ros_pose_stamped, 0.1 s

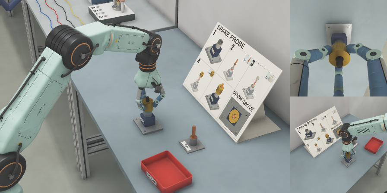R 450 340 101, 0 1 -100, -95 31 1, 34, tips 0 -24 146, 23 12 146, -21 12 146. Camera 200 -1008 1066, 14 81 -56, 98 -19 -2
pose: {position: {x: 0.4499, y: 0.3403, z: 0.1006}, orientation: {x: -0.587, y: 0.810, z: 0.004, w: 0.000}}
gripper: {position: 0.0338}
thumb: {thumb_x: 0.0000, thumb_y: -0.0237, thumb_z: 0.1459}
index: {index_x: 0.0232, index_y: 0.0125, index_z: 0.1462}
middle: {middle_x: -0.0212, middle_y: 0.0123, middle_z: 0.1456}

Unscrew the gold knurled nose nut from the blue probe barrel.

pose: {position: {x: 0.4478, y: 0.3407, z: 0.1022}, orientation: {x: -0.761, y: 0.649, z: 0.004, w: 0.001}}
gripper: {position: 0.0190}
thumb: {thumb_x: 0.0000, thumb_y: 0.0038, thumb_z: 0.1308}
index: {index_x: -0.0109, index_y: -0.0083, index_z: 0.1222}
middle: {middle_x: 0.0119, middle_y: -0.0038, middle_z: 0.1234}
